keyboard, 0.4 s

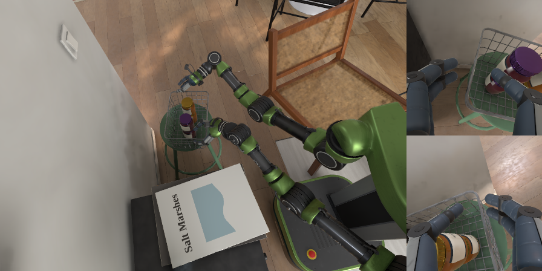R -206 977 790, -80 59 -2, 19 28 94, 33, tips 0 -25 145, 12 24 147, -12 26 147. L -111 976 493, -83 55 -3, -11 -12 99, 50, tips 0 35 145, 12 -32 146, -12 -33 147. Camera 1623, -7 89 45, 100 8 0

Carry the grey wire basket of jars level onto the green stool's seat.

R> d29 r66 s1 L> d31 r65 s1 z2 index 0 -1 0
